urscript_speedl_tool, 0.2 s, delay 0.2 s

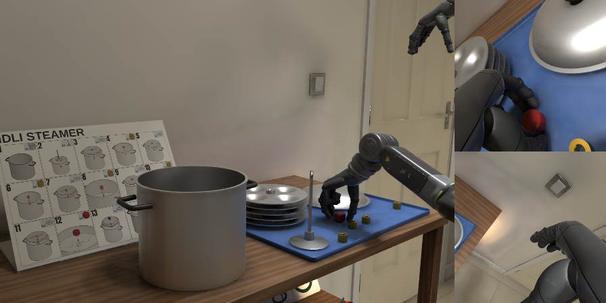R 600 -56 1363, 0 100 0, -64 0 77, 96, tips 15 -12 123, 21 106 124, 4 106 125, -13 107 122, -28 104 102. L 299 380 1141, 0 100 0, 70 0 -71, 38, tips 15 -20 125, 24 -73 125, 6 -74 126, -10 -41 60, -21 -39 55. Base. Camera 403, 0 18 98, 100 0 0

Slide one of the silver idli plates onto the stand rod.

speedl(in_tool([0.000, 0.000, 0.000, 0.00, 0.00, 0.00]), a=5) # right
rq_move(0) # right
set_thumb([0.000, 0.000, 0.000]) # right
set_index([0.000, 0.000, 0.000]) # right
set_middle([0.000, 0.000, 0.000]) # right
set_ring([0.000, 0.000, 0.000]) # right
set_little([0.000, 0.000, 0.000]) # right
speedl(in_tool([0.001, 0.000, -0.074, 0.00, 0.00, 0.00]), a=5) # left
rq_move(137) # left
set_thumb([0.000, 0.000, 0.000]) # left
set_index([0.000, 0.000, 0.000]) # left
set_middle([0.000, 0.000, 0.000]) # left
set_ring([0.000, -0.002, 0.008]) # left
set_little([0.004, 0.000, 0.006]) # left
set_base([0.000, 0.000, 0.00])
